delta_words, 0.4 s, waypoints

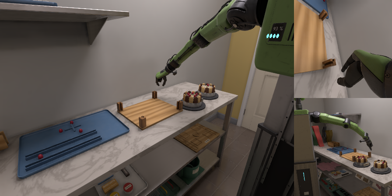R 102 377 1155, 5 93 37, -99 0 14, 11, tips 15 28 125, 15 65 126, 6 43 74, -10 41 66. Base. Camera 1323, -1 39 92, 100 3 0

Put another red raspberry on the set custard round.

R left 1 down 1 ccw 1 open 1t500499500i501499500m500500500r500500499 B558507640
